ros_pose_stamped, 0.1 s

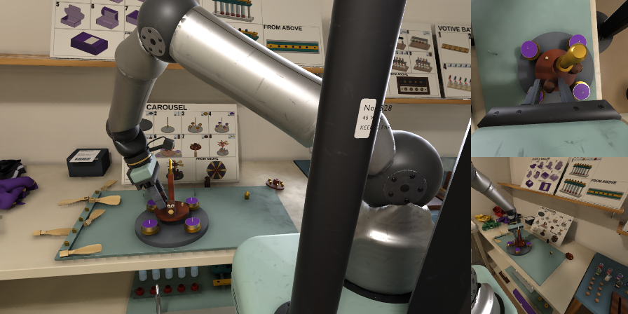R 432 359 879, -1 -37 -93, -100 4 0, 34. Camera -304 291 1295, 92 -17 -36, -16 -99 4
pose: {position: {x: 0.4318, y: 0.3587, z: 0.8793}, orientation: {x: 0.681, y: -0.708, z: 0.130, w: 0.136}}
gripper: {position: 0.0344}

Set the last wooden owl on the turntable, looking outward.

pose: {position: {x: 0.4314, y: 0.3636, z: 0.8903}, orientation: {x: 0.681, y: -0.708, z: 0.130, w: 0.136}}
